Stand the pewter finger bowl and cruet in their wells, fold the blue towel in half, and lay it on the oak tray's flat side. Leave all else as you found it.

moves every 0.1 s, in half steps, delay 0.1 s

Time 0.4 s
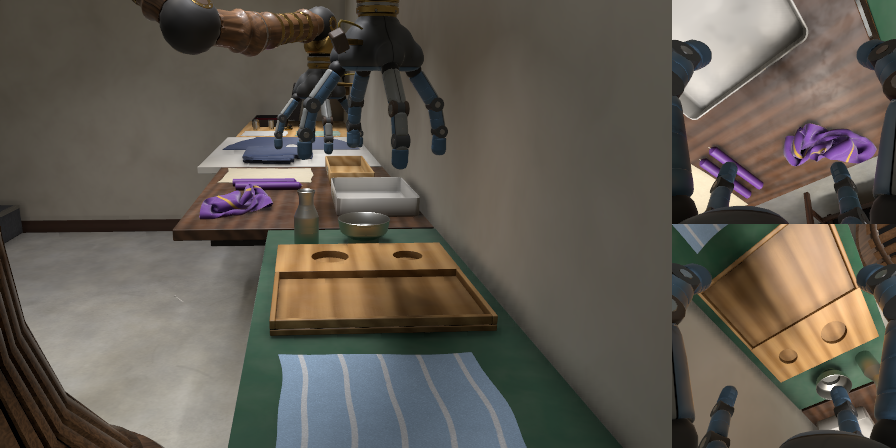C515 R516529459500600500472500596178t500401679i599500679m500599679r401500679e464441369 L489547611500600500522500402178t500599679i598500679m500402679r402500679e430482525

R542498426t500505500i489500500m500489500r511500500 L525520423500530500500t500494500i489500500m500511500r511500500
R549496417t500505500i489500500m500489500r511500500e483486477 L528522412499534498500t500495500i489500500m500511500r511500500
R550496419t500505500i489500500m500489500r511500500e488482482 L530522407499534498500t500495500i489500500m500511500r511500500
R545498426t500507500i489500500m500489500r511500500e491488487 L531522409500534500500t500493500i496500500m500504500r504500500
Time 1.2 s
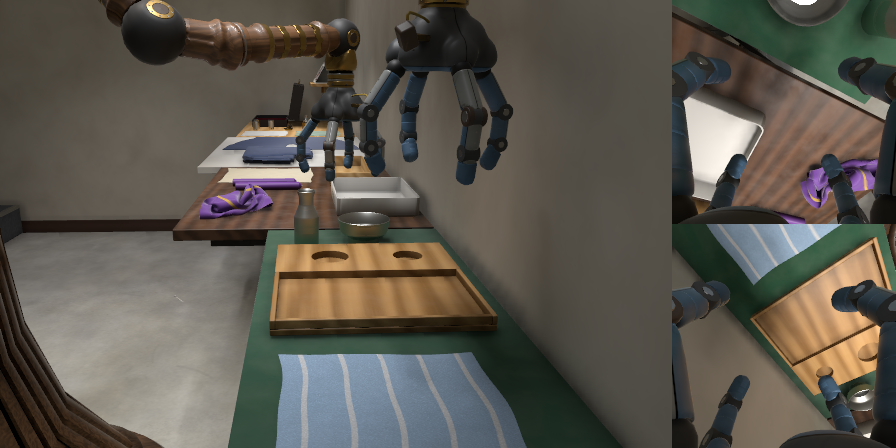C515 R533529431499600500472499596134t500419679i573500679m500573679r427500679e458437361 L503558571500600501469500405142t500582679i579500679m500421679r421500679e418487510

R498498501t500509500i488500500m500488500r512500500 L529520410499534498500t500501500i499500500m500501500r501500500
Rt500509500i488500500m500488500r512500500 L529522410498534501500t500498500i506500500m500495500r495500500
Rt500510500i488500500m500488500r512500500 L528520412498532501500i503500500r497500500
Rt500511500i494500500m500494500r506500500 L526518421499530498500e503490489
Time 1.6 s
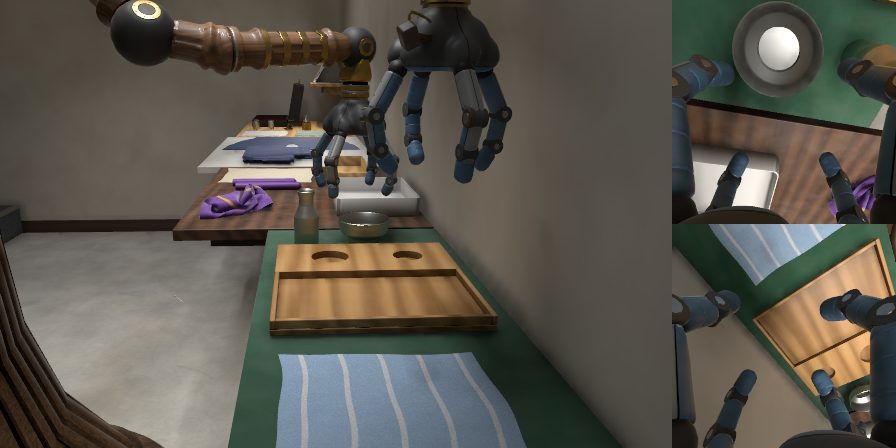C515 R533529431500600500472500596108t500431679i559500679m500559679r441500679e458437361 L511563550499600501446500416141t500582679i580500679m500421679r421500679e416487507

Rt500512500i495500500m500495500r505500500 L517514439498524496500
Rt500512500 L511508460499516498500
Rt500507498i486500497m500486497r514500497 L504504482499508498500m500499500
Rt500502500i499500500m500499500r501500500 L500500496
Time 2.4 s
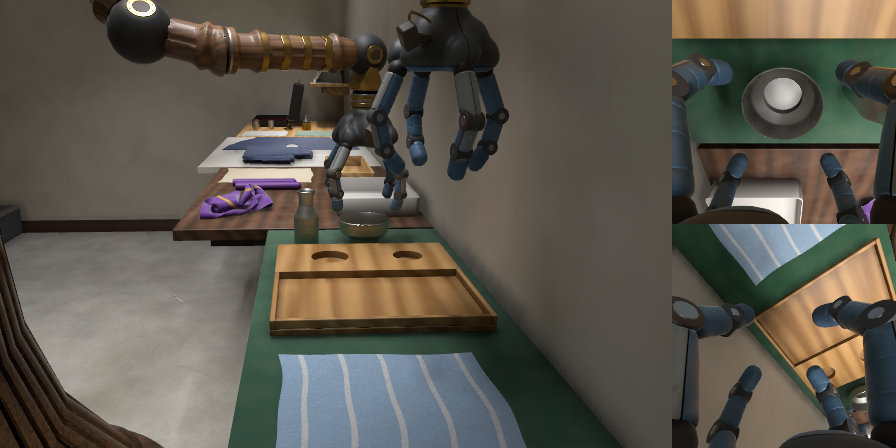C515 R533529431500600500472500596088t500446679i554500679m500554679r446500679e458437362 L514566540500600500435500424142t500581679i580500679m500420679r420500679e415487505

hold
R495494503 L495496503
hold
hold
hold
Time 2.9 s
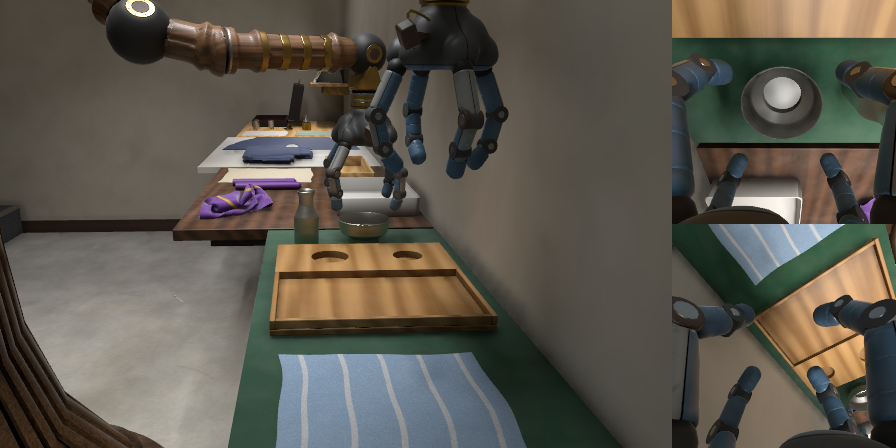C515 R532529432500600500472500596089t500446679i554500679m500554679r446500679e458437361 L514565540500600500435500424142t500581679i580500679m500420679r420500679e415487505

L498508501t500496500i497500500m500503500r503500500
L497522504t500495500i496500500m500504500r504500500
L498538505i496500500m500504500r504500500
L498548505t500497500i496500500m500504500r504500500
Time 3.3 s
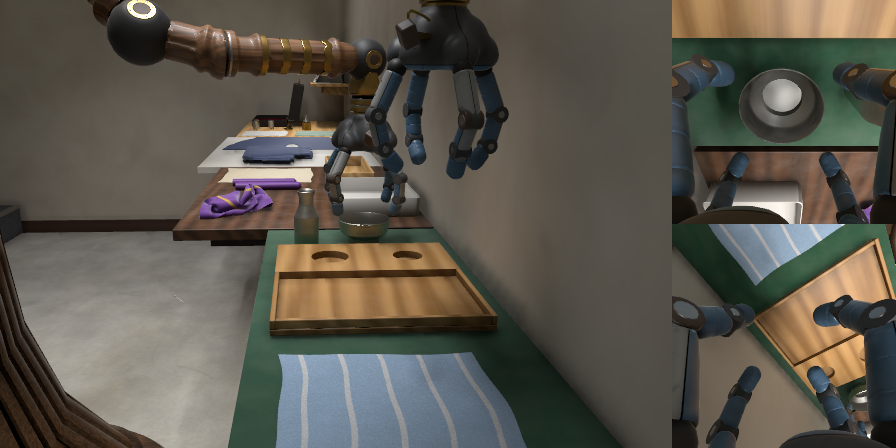C515 R533529431500600500472500596089t500446679i554500679m500554679r446500679e458437361 L514571540500600500435500424134t500577679i577500679m500423679r423500679e415488507

L497544504i495500500m500504500r505500500
L496532502t500498500m500505500
L496518502t500496500i495500500m500505500r505500500
Lt500496500i495500500m500505500r505500500
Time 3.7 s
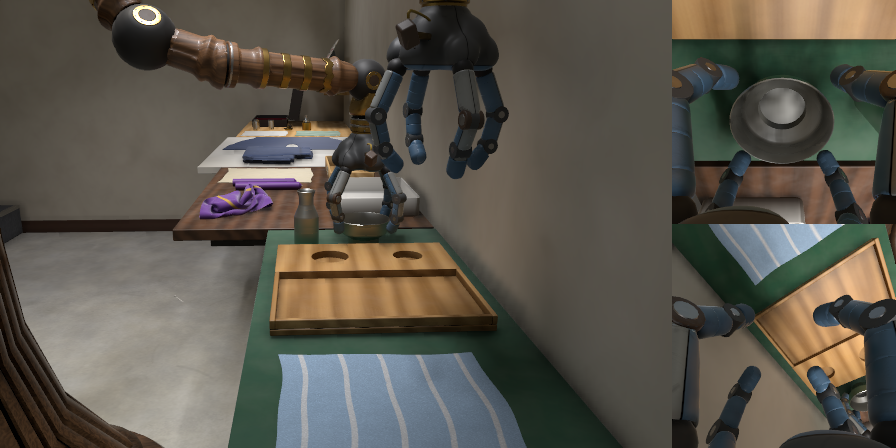C515 R533529432500600500472500596089t500446679i554500679m500554679r446500679e458437361 L514579541500600500435500424127t500574679i572500679m500428679r428500679e415489510

L497500499t500496500i495500500m500505500r505500500
Lt500495500i495500500m500505500r505500500
L496498502t500495500i495500500m500505500r505500500
Lt500495500i495500500m500505500r505500500
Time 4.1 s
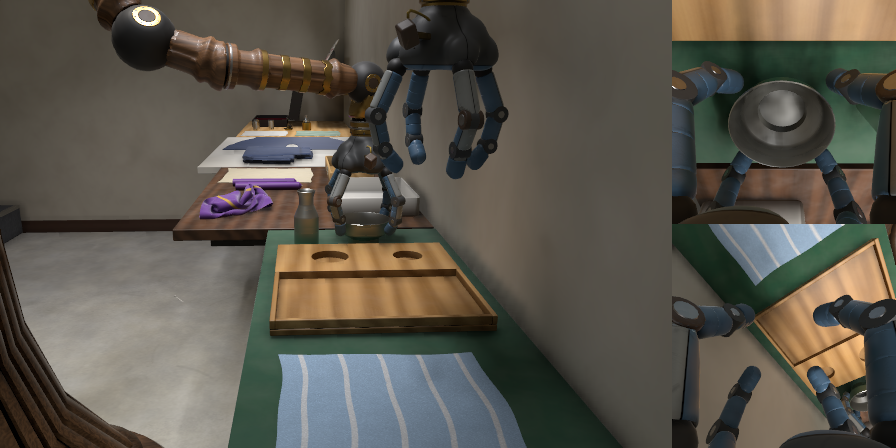C515 R533529431500600500472500596089t500446679i554500679m500554679r446500679e458437361 L514579541500600500435500424115t500568679i566500679m500433679r434500679e415489510

Lt500495500i495500500m500505500r505500500
Lt500495500i495500500m500505500r505500500
Lt500495500i495500500m500505500r505500500
Lt500494500i499500500m500501500r506500500
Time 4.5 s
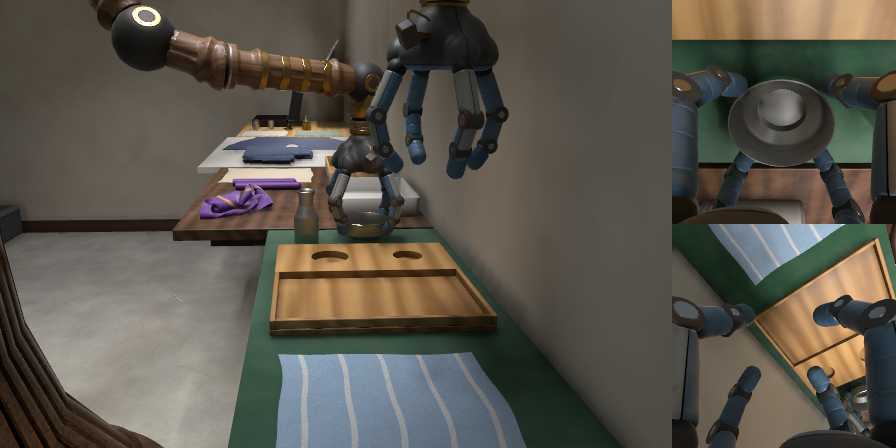C515 R533529432500600500472500596089t500446679i554500679m500554679r446500679e458437361 L514579541500600500435500424104t500562679i562500679m500438679r439500679e415490510

Lt500494500r506500500
Lt500499499i498500499m500502499r502500499
Lt500494498i489500498m500511498r509500498
Lt500489497i480500496m500520496r517500496
L498496501t500484496i476500494m500524494r523500494
L498488501
L497478499
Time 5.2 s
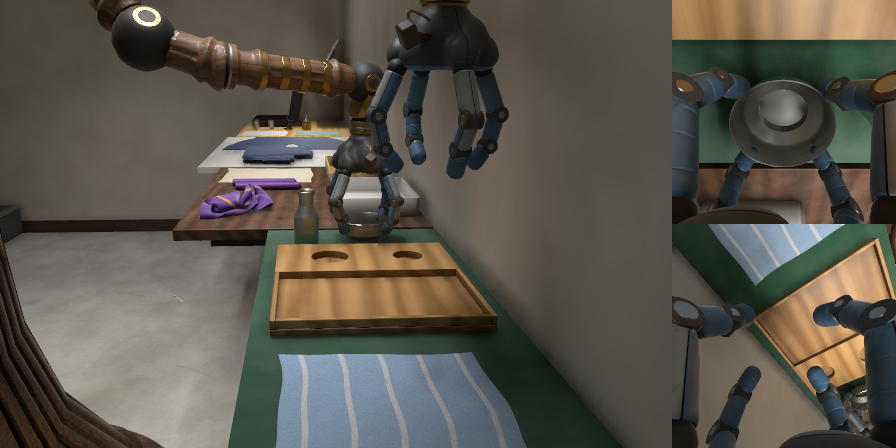C515 R533529432500600500472500596089t500446679i554500679m500554679r446500679e458437361 L514579541500600500435500424098t500558679i560500679m500440679r442500679e415489510

L496466488m500522495e508484485
L497456472
L496458446
L495464428
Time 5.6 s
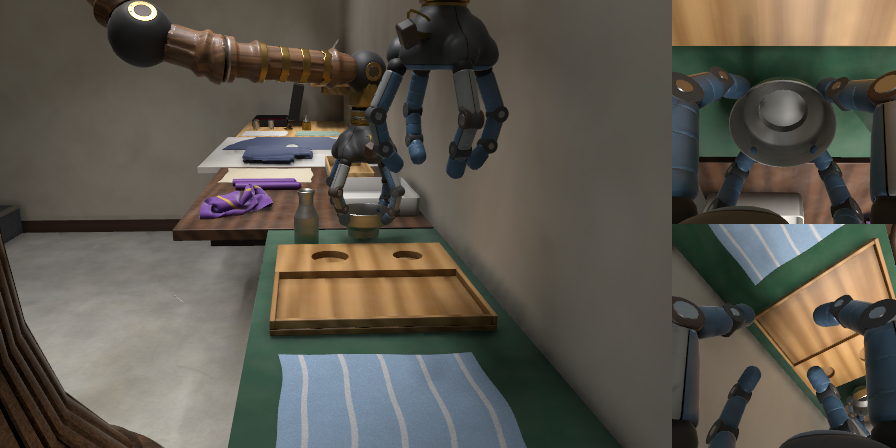C515 R533529432500600500472500596089t500446679i554500679m500554679r446500679e458437361 L514571536500600500435500424098t500558678i560500679m500440679r442500679e413487504

L489468415
L479472409
L463474413e467492454
L449474421e455496454
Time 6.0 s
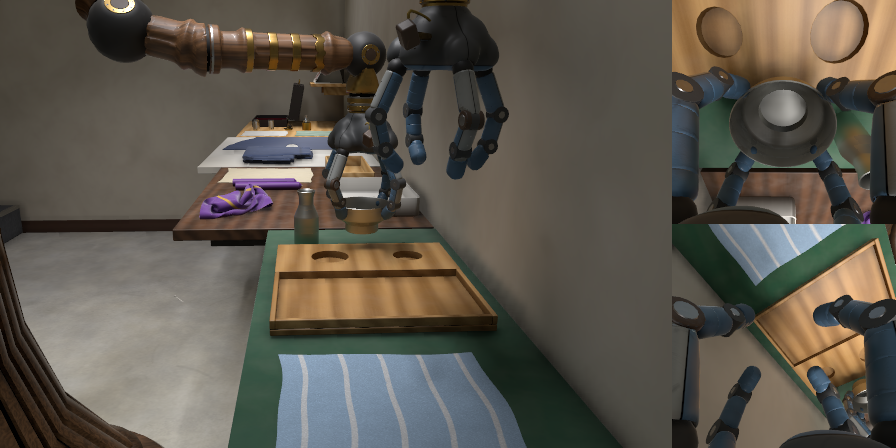C515 R533529431500600500472500596089t500446679i554500679m500554679r446500679e458437361 L511565517501600500435501424098t500558678i560500679m500440679r442500679e406486494

L441476432e451504463
L443480444e454506470
L457486462e471502479
R498498501 L473490476
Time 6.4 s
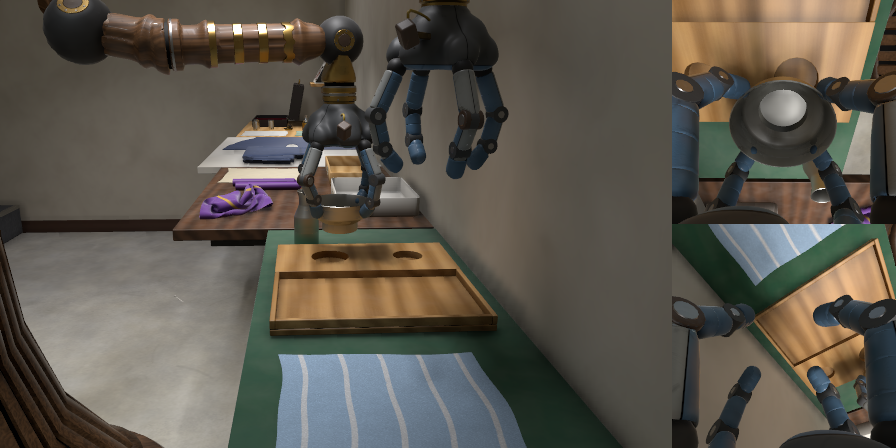C515 R532529431500600500472500596089t500446679i554500679m500554679r446500679e458437362 L499560502501600500435501424098t500558678i560500679m500440679r442500679e394488487

L487496489
L495498498
hold
hold
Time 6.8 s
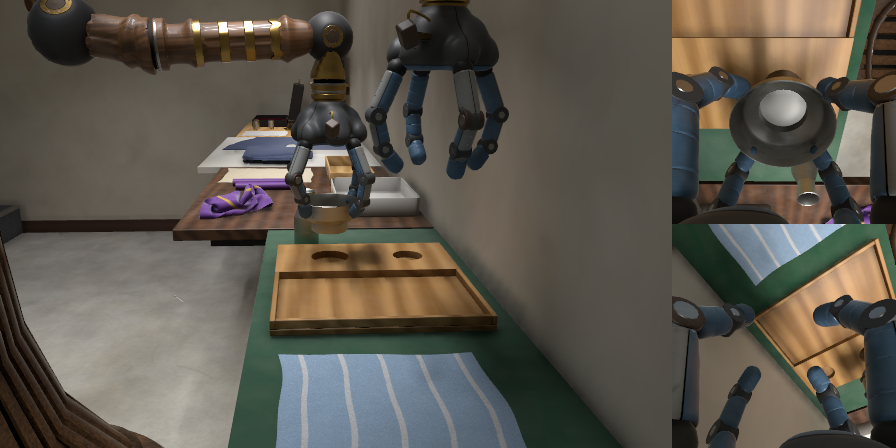C515 R533529431500600500472500596089t500446679i554500679m500554679r446500679e458437362 L497560500500600500435500424098t500558678i560500679m500440679r442500679e393488486

L498508501
L498522501
L498536501
L500546500
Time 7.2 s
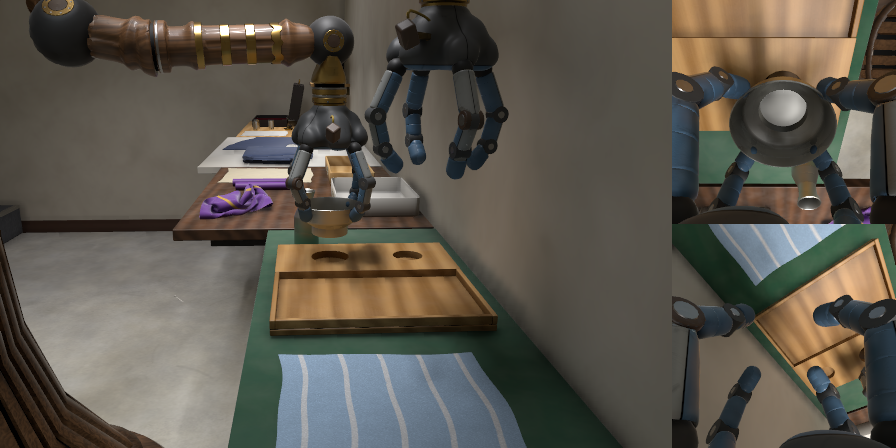C515 R532529431500600500472500596089t500446679i554500679m500554679r446500679e458437361 L497564500500600500435500424098t500558678i560500679m500440679r442500679e393489487

L498544501
L496534502
L496526502
L496520502
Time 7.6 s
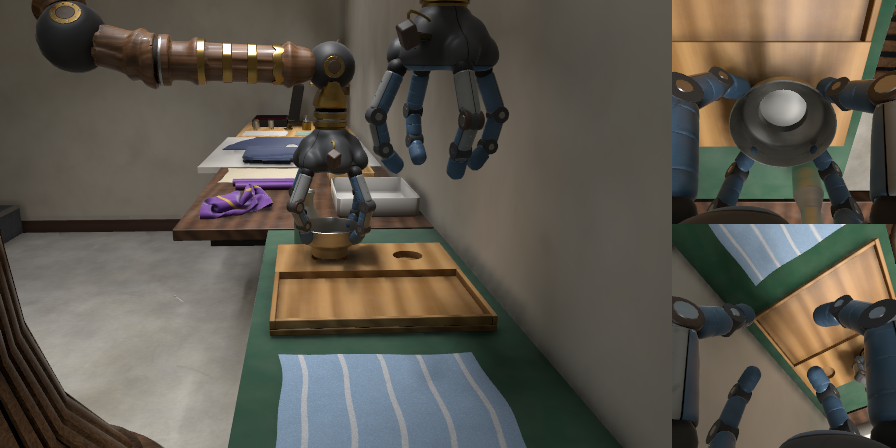C515 R533529431500600500472500596089t500446679i554500679m500554679r446500679e458437361 L497573499500600500435500424098t500558678i560500679m500440679r442500679e393491490

L496512502r522498494
L498506501
L498502501
hold
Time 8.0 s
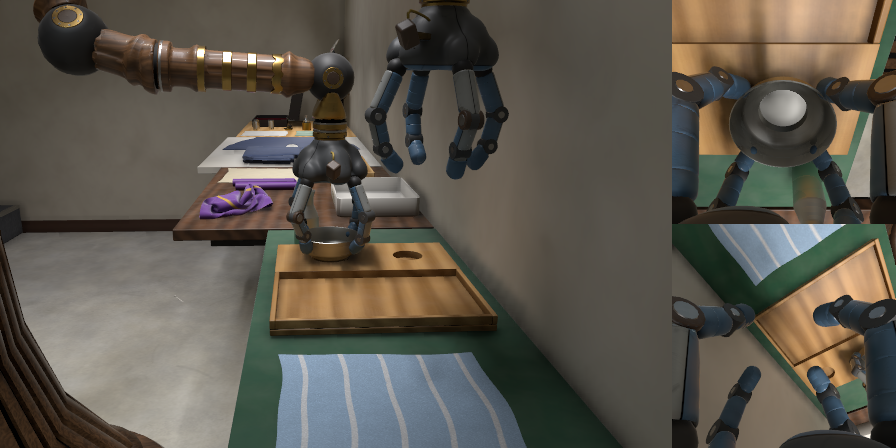C515 R532529431500600500472500596089t500446679i554500679m500554679r446500679e458437361 L497576499500600500435500424098t500558678i560500679m500440679r442500679e394491491

hold
Lt500493499i489500498m500511498r511499498
Lt500501500i499500500m500501500r500500501
Li501500500m500499500r499500500
Lt500501500i501500500m500499500r499500500
Lt500502500i502500500m500498500r498500500
Lt500503500i502500500m500498500r498500500
Lt500509500i508500500m500492500r491500500
Lt500511500i510500500m500490500r488500500
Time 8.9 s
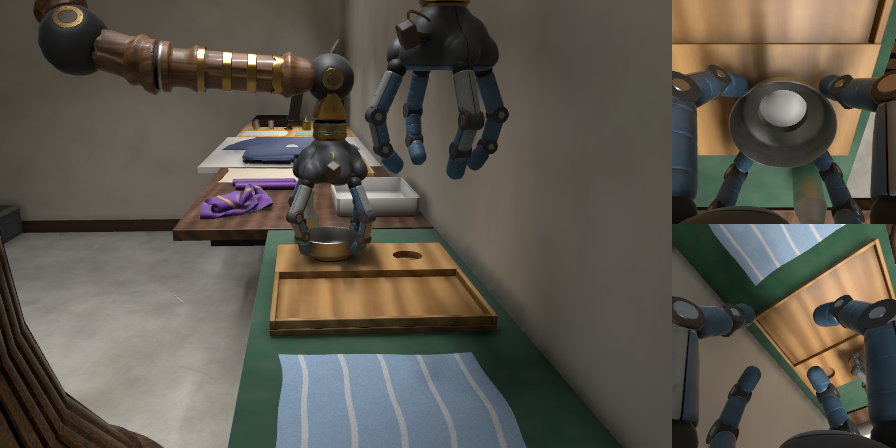C515 R533529431500600500472500596089t500446679i554500679m500554679r446500679e458437361 L497576499500600500435500424108t500564679i564500679m500436679r437500679e394491491

hold
hold
Li502500500
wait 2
L496494502
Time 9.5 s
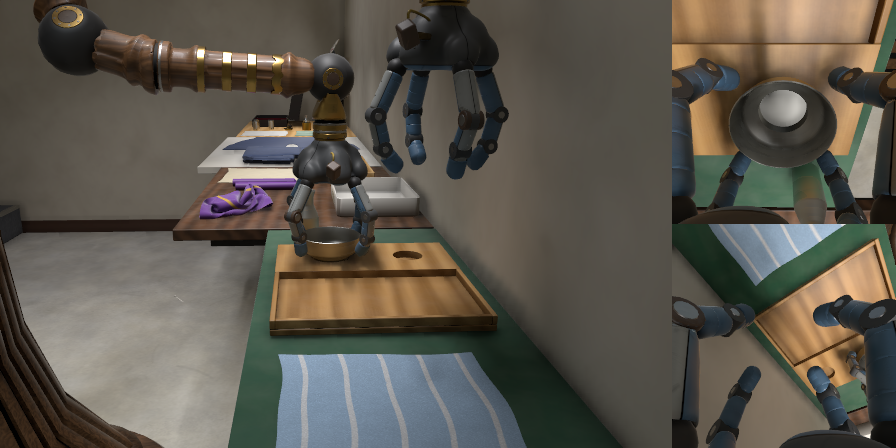C515 R533529431500600500472500596089t500446679i554500679m500554679r446500679e458437361 L497576499500600500435500424125t500572679i572500679m500428679r428500679e394491491

L496484502
L498474501e508486489
L496460502
L496446505
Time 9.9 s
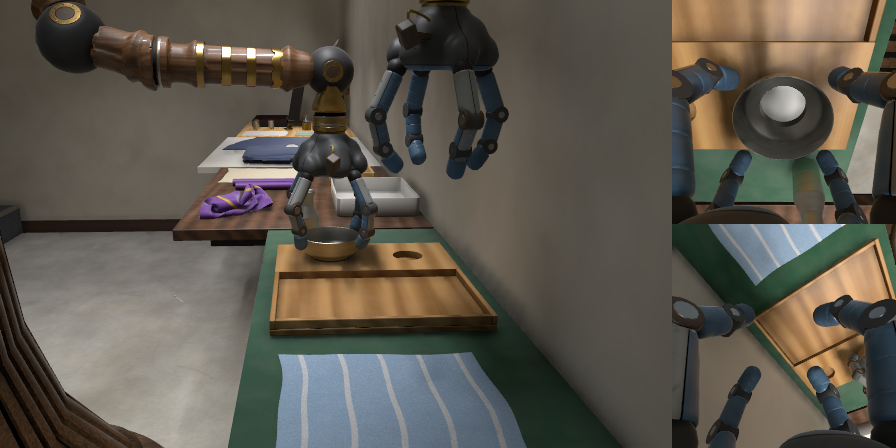C515 R533529431500600500472500596089t500446679i554500679m500554679r446500679e458437361 L497571500500600500435500424125t500572679i572500679m500428679r428500679e393490489

L493440517
L486442533
L478450552
L472458571
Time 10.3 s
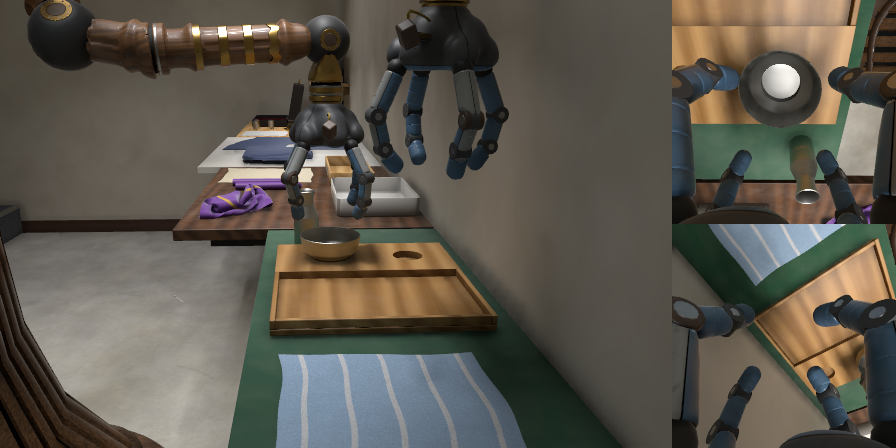C515 R533529431500600500472500596089t500446679i554500679m500554679r446500679e458437361 L495558506501600500435501424125t500572679i572500679m500428679r428500679e391490488

L468468585e502510512
L467478590
L466486586
L470494580
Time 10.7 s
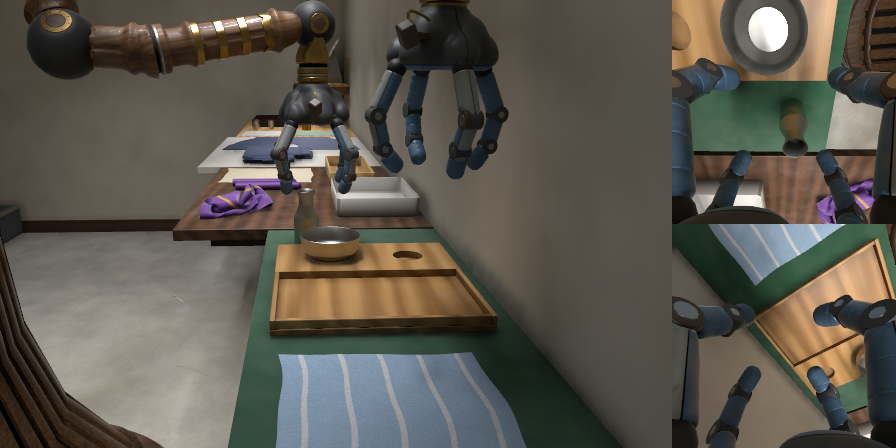C515 R533529431500600500472500596089t500446679i554500679m500554679r446500679e458437361 L488553525501600500435500424125t500572679i572500679m500428679r428500679e389494492

L475498563
L482500543
L488500524
hold
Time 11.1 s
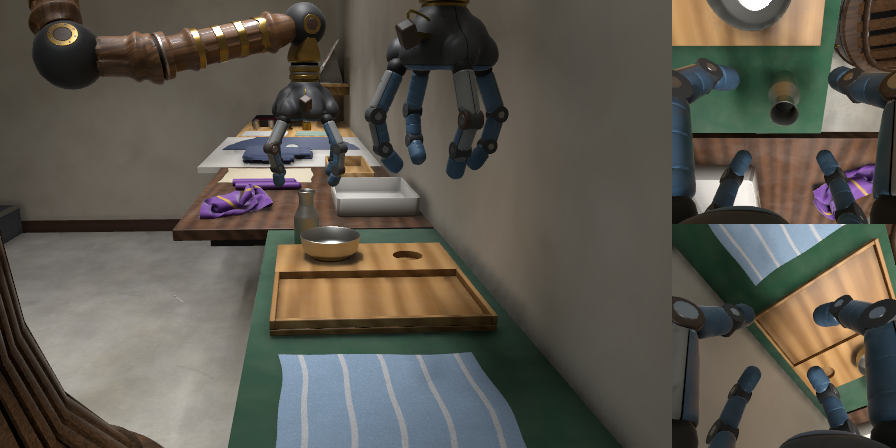C515 R533529431500600500472500596089t500446679i554500679m500554679r446500679e458437361 L484553535500600500435500424125t500572679i572500679m500428679r428500679e388497495

L497498504
hold
hold
L498510501t500494500i494500500m500506500r505500500
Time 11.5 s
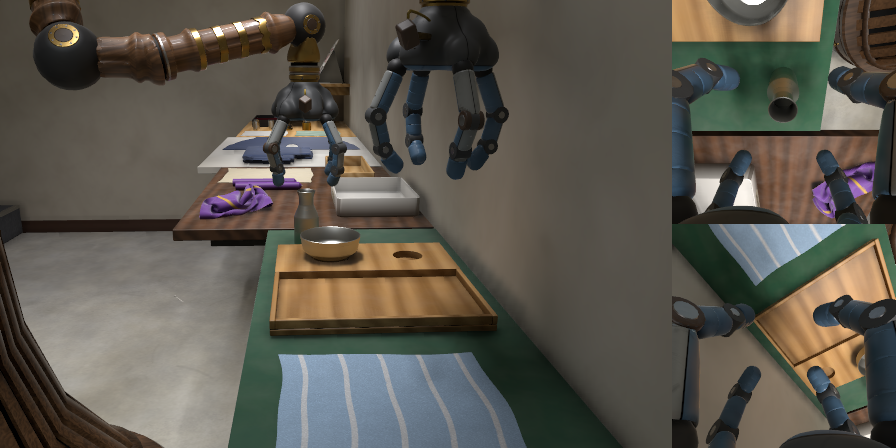C515 R533529431500600500473500596089t500446679i554500679m500554679r446500679e458437361 L484553536500600500435500424125t500572679i572500679m500428679r428500679e388497496

L498526501t500489500i489500500m500511500r511500500e503500501
L496548502t500488500i488500500m500512500r512500500e498504505
L496566500t500488500i488500500m500512500r512500500
L496572502t500488500i488500500m500512500r512500500
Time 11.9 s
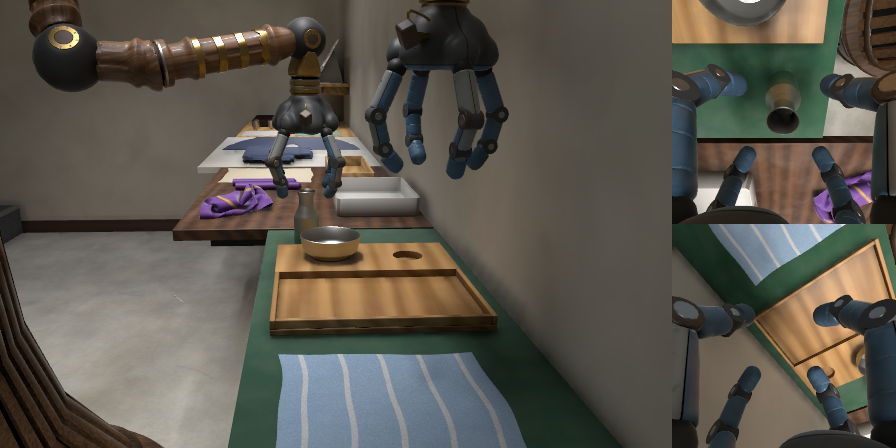C515 R533529431500600500472500596089t500446679i554500679m500554679r446500679e458437361 L484563535500600500435500424100t500559679i560500679m500440679r439500679e387499497

L496572502t500488500i488500500m500512500r513500500
L496556502t500488500i488500500m500512500r513500500
L496534502t500488500i488500500m500512500r513500500
L496516502t500488500i488500500m500512500r513500500
